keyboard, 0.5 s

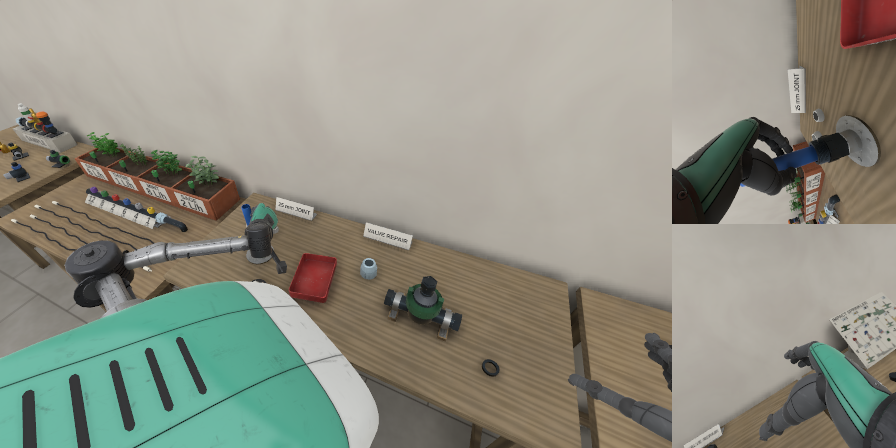R 367 433 175, -19 37 91, 91 -28 31, 96, tips 15 -12 123, 21 106 124, 4 106 125, -13 107 122, -28 104 102. L -271 617 668, -71 52 47, -54 1 -84, 19, tips 15 -30 124, 24 -64 125, 7 -64 125, -10 -43 56, -22 -42 51. Base. Camera 748, -2 68 73, 100 4 0

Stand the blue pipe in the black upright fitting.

L> f18 x15
